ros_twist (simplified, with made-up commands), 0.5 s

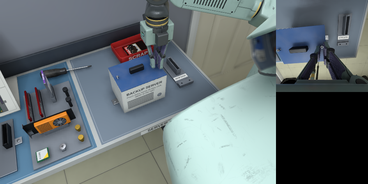R 569 -8 133, 0 0 -100, -9 -100 0, 8. Camera 104 249 611, 60 -24 -77, -42 -91 -4

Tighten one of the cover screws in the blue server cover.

twist: {linear: {x: 0.009, y: 0.011, z: 0.000}, angular: {x: 0.00, y: 0.01, z: -2.25}}
gripper: {position: 0.000}
